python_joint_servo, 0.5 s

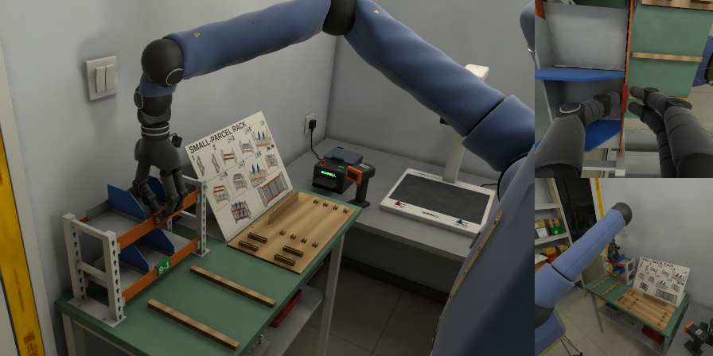R joints 119 8 -116 84 -71 31 -16, 820 72 211, -2 0 -100, -100 -1 2, 14, tips 0 -18 176, 15 18 178, -15 19 178. Torso joints 608. Base. Camera 150 787 769, 43 -79 -44, -86 -50 6
arm.servo_j([2.070, 0.134, -2.025, 1.472, -1.248, 0.538, -0.271])
arm.gripper.move(0.014)
arm.move_thumb(0.000, -0.018, 0.176)
arm.move_index(0.015, 0.018, 0.178)
arm.move_middle(-0.015, 0.019, 0.178)
torso.move(0.608)
base.move(0.000, 0.000, 0.000)

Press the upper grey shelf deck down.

arm.servo_j([2.108, 0.141, -2.020, 1.491, -1.253, 0.557, -0.262])
arm.gripper.move(0.049)
arm.move_thumb(0.000, -0.037, 0.176)
arm.move_index(0.015, 0.035, 0.178)
arm.move_middle(-0.015, 0.035, 0.178)
torso.move(0.607)
